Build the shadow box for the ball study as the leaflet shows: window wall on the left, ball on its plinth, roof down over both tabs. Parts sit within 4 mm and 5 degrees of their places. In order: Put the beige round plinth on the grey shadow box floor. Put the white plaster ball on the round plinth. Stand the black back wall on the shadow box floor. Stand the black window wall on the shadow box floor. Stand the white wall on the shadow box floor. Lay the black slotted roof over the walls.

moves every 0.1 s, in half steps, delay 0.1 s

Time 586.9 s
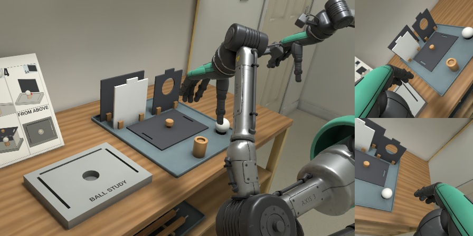C528 R591575484500600500454500589096t515488623i521606624m504606625r487607622l472604602e681544492 L528585427500600500546500411096t515512623i521394624m504394625r487393622l472396602e541593342

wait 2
Li501500500r500511501l500502501
Li502500500m501500500r500542494l502524507
Lm502500500r502564467l506554496
Li502500500m502500500r503552448l507562468
Lr502525456l504538454
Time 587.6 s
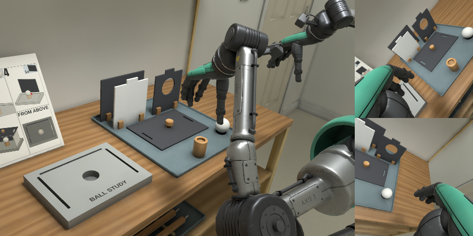C528 R591575484500600500454500589096t515488623i521606624m504606625r487607622l472604602e681544492 L528585427500600500546500411096t515512623i523395624m505394625r488436614l474422609e541593342

Ll502512462
Lr500500495l500500484
Lr500499495l501500494
Ll500500498 B502499501
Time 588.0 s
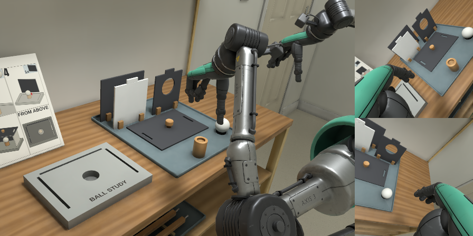C528 R591575484500600500455500589096t515488623i521606624m504606625r487607622l472604602e681544492 L528585427500600500546500411096t515512623i524395624m506394625r490461570l479461562e541593342

B506497504
B512493508
B518490511
B524487514
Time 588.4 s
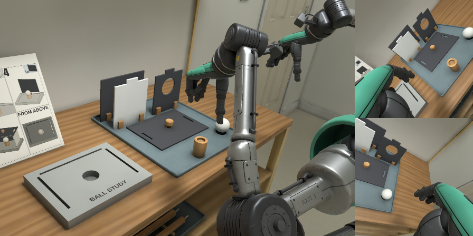C528 R590575485500600500453500589096t515488623i521606624m504606625r487607622l472604602e680544495 L528585427500600501547500412096t515512623i524395624m506394625r490460566l478461560e542593344

L501500504 B529484518
R499500502 B533482521
B536480523
B539479525
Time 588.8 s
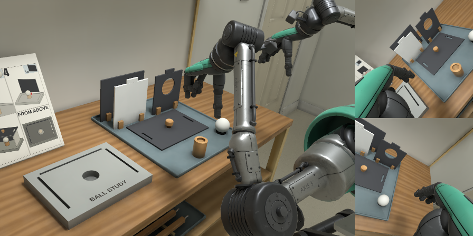C528 R585575495500600500449500586096t515488623i521606624m504606625r487607622l472604602e675544509 L527585434500600500551500414096t515512623i524395624m506394625r490460566l478461560e545593351

B541478526
B543478527
B543477527
B542478526
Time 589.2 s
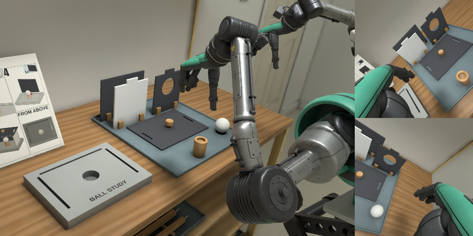C528 R578575509500600500443500582096t515488623i521606624m504606625r487607622l472604602e666544530 L524585444500600500558500418096t515512623i524395624m506394625r490460566l478461560e548593362

B540479525
B537480523
B534481522
B530484519
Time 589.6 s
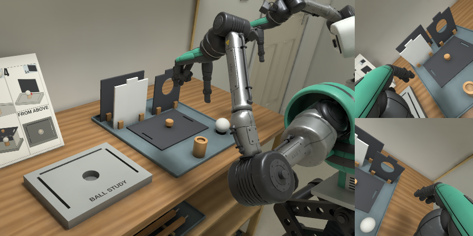C528 R570575522500600500437500578096t515488623i521606624m504606625r487607622l472604602e656544549 L521585453500600500564500423096t515512623i524395624m506394625r490460566l478461560e551593373

B525486516
B519489512
B514492509
B508496505
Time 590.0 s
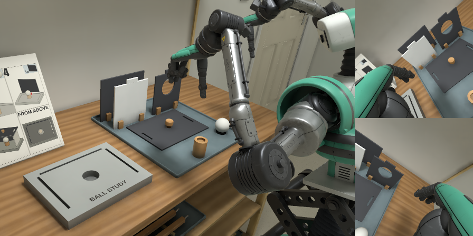C528 R564575530500600500433500574096t515488623i521606624m504606625r487607622l472604602e649544561 L518585459500600500567500426096t515512623i524395624m506394625r490460566l478461560e552593381

hold
hold
hold
hold
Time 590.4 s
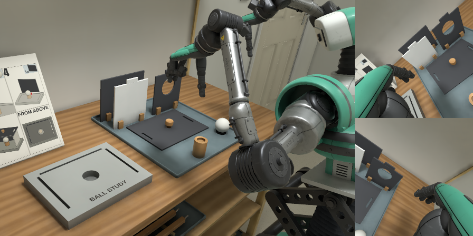C528 R562575531500600500432500574096t515488623i521606624m504606625r487607622l472604602e647544563 L518585460500600500568500427096t515512623i524395624m506394625r490460566l478461560e552593382

hold
L504510506500510500500t500498501i500505501m500502500
L512524509500520500500t500493501i500511501m500508500
L520542516500528500500t500489501i500514501m500512500
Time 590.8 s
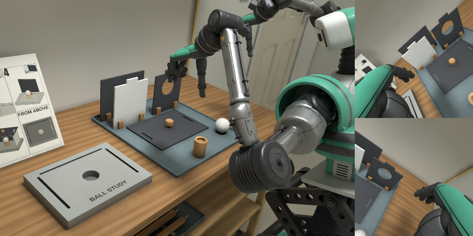C528 R563575531500600500432500574096t515488623i521606624m504606625r487607622l472604602e647544563 L518586460500600500566500425096t515512623i524396625m506394625r490460566l478461560e553593382

L528558523500534500500t500488501i500511500m500512500
L532568529500538500500t500489500i500504500m500511500
L532572529500538500500t500495500i500503500m500505500
L534574529500538500500t500499500i500501500m500501500
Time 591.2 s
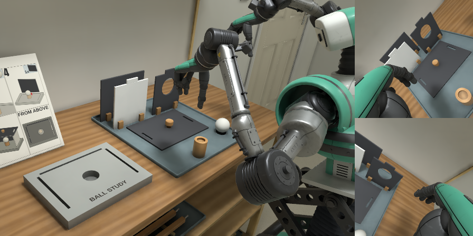C528 R563575531500600500432500574096t515488623i521606624m504606625r487607622l472604602e647544563 L523597465500600500546500411074t515498625i524410626m506408625r490460566l478461560e557597379

L534574529502538501500t500495500i500505500m500502500r500500499l501499499e524510485
L534574529503538499500t500498500i500501500m500501500l501500500
L533572527501538498500t500495500i500501500m500503500
L531566526500538500500t500501500i500498500m500501500
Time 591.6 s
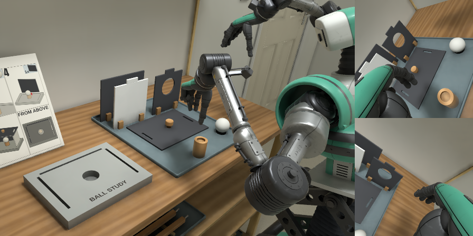C528 R563575531500600500432500574096t515488623i521606624m504606625r487607622l472604602e647544563 L530613471500600500520500402067t515494624i524413626m506411625r490460566l479461559e561600377

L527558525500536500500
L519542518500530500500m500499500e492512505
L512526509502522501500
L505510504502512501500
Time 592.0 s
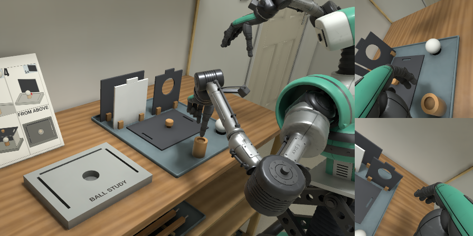C528 R563575531500600500432500574096t515488623i521606624m504606625r487607622l472604602e647544563 L536626477500600500492500400068t515494624i524412626m506412625r490460566l479461560e560601378

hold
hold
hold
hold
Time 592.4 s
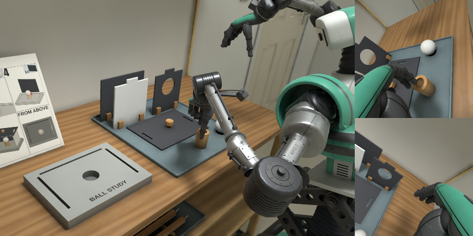C528 R563575531500600500432500574096t515488623i521606624m504606625r487607622l472604602e647544563 L536627477500600500489500401068t515494624i524412626m506412625r490460566l479461560e560601378

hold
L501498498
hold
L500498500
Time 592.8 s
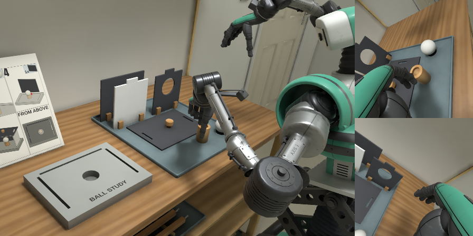C528 R563575531500600500432500574096t515488623i521606624m504606625r487607622l472604602e647544563 L536627477500600500489500401068t515494624i524412626m506412625r490460566l479461560e560601378

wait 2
L506498525
L511498557
L516498585
L520500597
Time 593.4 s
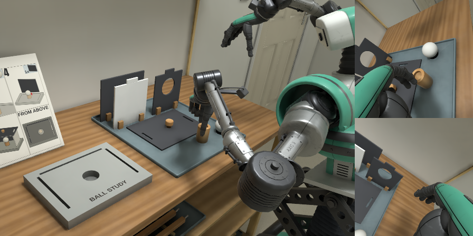C528 R563575531500600500432500574096t515488623i521606624m504606625r487607622l472604602e647544563 L537626482500600500489500401068t515495624i524412626m506412625r490460566l479461560e555598381

L520500586
L515498565
L509498535
hold
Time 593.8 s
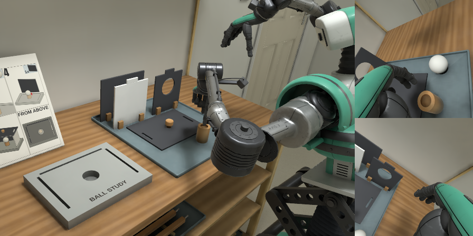C528 R563575531500600500432500574096t515488623i521606624m504606625r487607622l472604602e647544563 L541626500500600500489500401068t515495624i524412626m506411625r490460566l479461560e541588393

hold
hold
L500520500500502500500t500497500i500502500m500503500
L500540500t500495500i500504500m500505500
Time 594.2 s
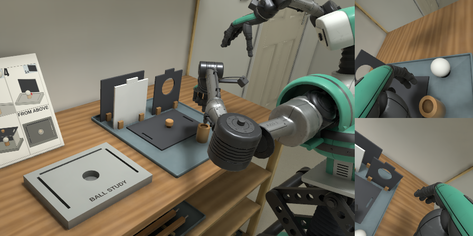C528 R563575531500600500432500574096t515488623i521606624m504606625r487607622l472604602e647544563 L541626501500600500489500401068t515495624i524412626m506411625r490460566l479461560e540587394

L499550497i500504500
L501548498t500496500i500504500m500505500
L501544498t500496500i500505500m500505500
L500538500t500496500m500505500
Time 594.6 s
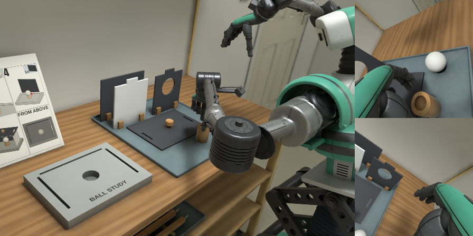C528 R563575531500600500432500574096t515488623i521606624m504606625r487607622l472604602e647544563 L541636501500600500488500401059t515490624i524416626m506417625r490460566l479461560e541588394

L500524500t500496500i500505500m500505500
Lt500496500i500505500m500505500
Lt500496500i500505500m500505500
Lt500496500i500505500m500505500
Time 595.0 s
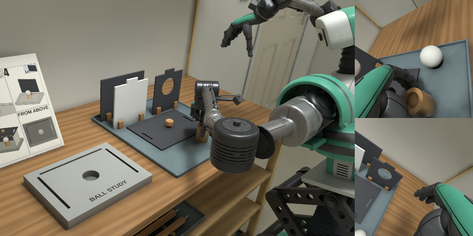C528 R563575531500600500432500574096t515488623i521606624m504606625r487607622l472604602e647544563 L541641501500600500488500401047t515485624i524423626m506424625r490460566l479461560e540589394

Lt500496500i500506500m500505500
Lt500496500i500506500m500505500
Lt499500500i500501500m500505500
Lt500494499i500503499m500502499
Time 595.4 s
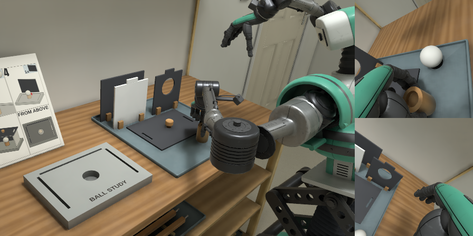C528 R563575531500600500432500574096t515488623i521606624m504606625r487607622l472604602e647544563 L541641501500600500488500401040t515483625i524428626m506429626r490460566l479461560e540589394

Lt501485497i499506498m500505498r500499498l500499498
Lt502478495i499509498m500507497r500500497l501500497
Li499509498m500508497
Lt501479496i499511498m500510497r500500497l501500497
L500496500i499512498r500500497
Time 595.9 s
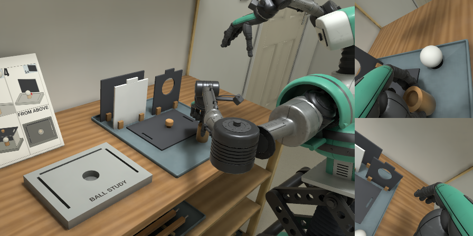C528 R563575531500600500432500574096t515488623i521606624m504606625r487607622l472604602e647544563 L541641501500600500488500401037t515480624i524428625m506429625r490460563l479461557e541589394

L500490500l500500498
L500470500t502478495m500510497r500500497l500500498
L502452501i498512497l500500498
L502442501m500511496r500499497l500499498
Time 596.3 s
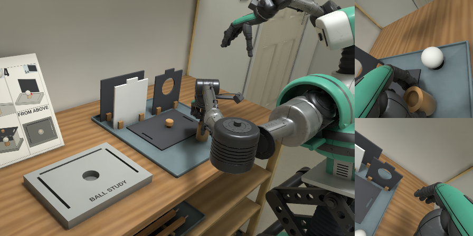C528 R563575531500600500432500574096t515488623i521606624m504606625r487607622l472604602e647544563 L541638501500600500488500401037t515481624i525428626m506430625r490460560l479461554e541588394

L502448501t502477494l500499498
L500466500r500499498
hold
hold
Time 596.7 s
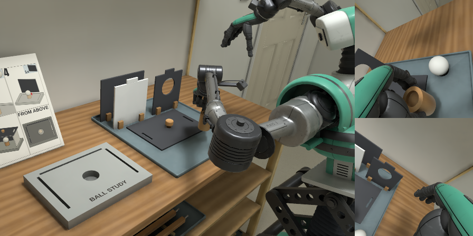C528 R563575531500600500432500574096t515488623i521606624m504606625r487607622l472604602e647544563 L541628501500600500488500401037t515481624i524428625m506430625r490459557l479460552e540587394

Lt503477494r499499499l500499499
hold
hold
L479500482500496500500i498513497r500498499l500499500
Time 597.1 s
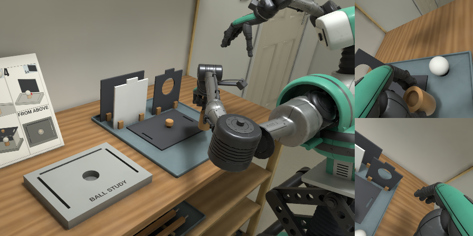C528 R563575531500600500432500574096t515488623i521606624m504606625r487607622l472604602e647544563 L541628501500600500488500401037t516480624i524428625m506430625r490459556l478459551e540587394

L454500462500492500500
L434500442501490498500
L421500431498488499500
L416502427498488499500
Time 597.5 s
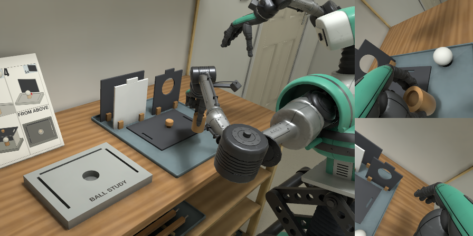C528 R563575531500600500432500574096t515488623i521606624m504606625r487607622l472604602e647544563 L533629494501600500493500400037t516480624i524428625m506430625r490457556l478458551e545592389

L413502428500490500500e530522475
L413500428500490500500
L414502426498490499500
L414500426498490499500
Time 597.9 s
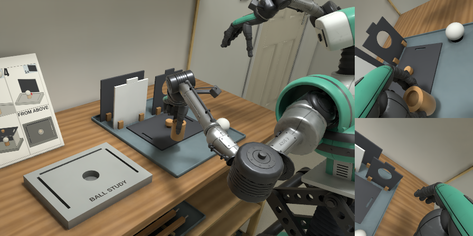C528 R563575531500600500433500574096t515488623i521606624m504606625r487607622l472604602e647544563 L515629479501600500501500400037t516480624i524428625m506430625r490457556l478458551e552598383

L414500426497490501500
L413500428499490502500
L413500428500490500500e495492502
L413500428498490499500e486484508
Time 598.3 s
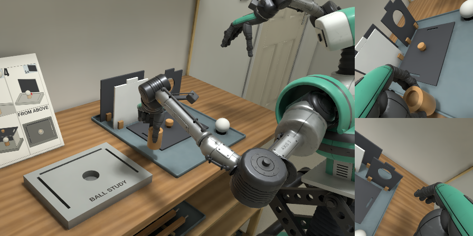C528 R563575531500600500432500574096t515488623i521606624m504606625r487607622l472604602e647544563 L497630463502600500508500400037t516480624i524428625m506430625r490457556l478458551e553600383

L416500427497490501500e483484511
L416502427497488501500e480484514
L416502427500488500500e474476518
L413502428500488500500e470472525
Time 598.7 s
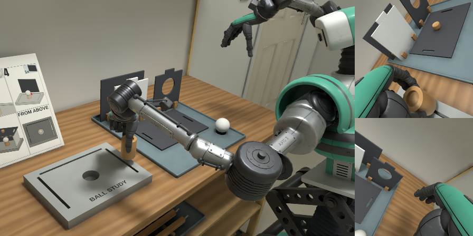C528 R563575531500600500432500574096t515488623i521606624m504606625r487607622l472604602e647544563 L479630447503600500516500401037t516480624i524428625m506430625r490457556l478458551e550597385

L416498431497488501500
L431500443497488501500
L451498459499490502500
L474498478499494502500
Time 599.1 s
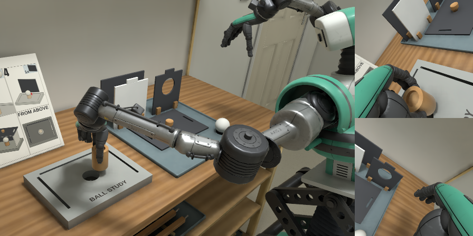C528 R562575531500600500432500574096t515488623i521606624m504606625r487607622l472604602e647544563 L462631433503600501524500403037t516480624i524428625m506430625r490457556l478458551e543591391

hold
L500500500
Lt501477495
hold
